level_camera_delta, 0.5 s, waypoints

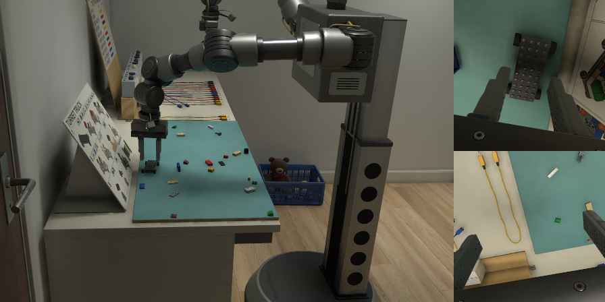R -54 345 1995, 0 100 0, 12 0 -99, 110. L -224 611 1485, 0 100 0, -100 0 3, 41. Base. Camera 668, 2 36 93, 100 -4 0

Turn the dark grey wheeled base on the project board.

R500500500 L501534500500500500500 B500500500
